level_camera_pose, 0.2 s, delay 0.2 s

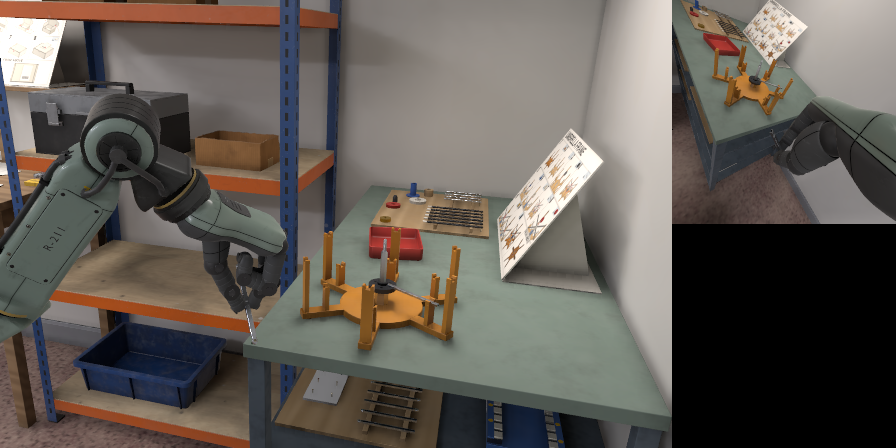R -105 323 645, -1 99 13, 93 -3 36, 0, tips 20 46 148, 22 66 150, 8 54 76, -13 51 67. Base. Camera 470, 1 32 95, 100 -3 0
R474581411499599513593497536000t500500500i500500500m500500500r500500500 B500500500

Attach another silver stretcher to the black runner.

R474581411499599513593497535000t502512496i502488495m500499500r500499501 B500500376
